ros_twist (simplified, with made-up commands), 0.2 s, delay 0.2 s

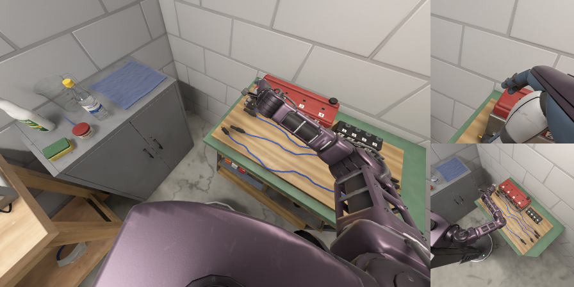R 606 -6 210, 40 41 -82, 91 -27 31, 81, tips 13 -11 103, 20 89 104, 5 90 105, -9 33 55, -18 33 50. Base. Head 15 61. Camera 114 15 633, 46 13 -88, 26 -96 0

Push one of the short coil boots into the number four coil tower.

twist: {linear: {x: 0.000, y: 0.000, z: 0.000}, angular: {x: 0.00, y: 0.00, z: 0.00}}
gripper: {position: 0.081}
thumb: {thumb_x: 0.000, thumb_y: 0.000, thumb_z: 0.000}
index: {index_x: 0.000, index_y: 0.000, index_z: 0.000}
middle: {middle_x: 0.000, middle_y: 0.000, middle_z: 0.000}
ring: {ring_x: 0.000, ring_y: 0.000, ring_z: 0.000}
little: {little_x: 0.000, little_y: 0.000, little_z: 0.000}
cmd_vel: {linear: {x: 0.000, y: 0.000}, angular: {z: 0.00}}
head: {pan: 0.00, tilt: 0.00}
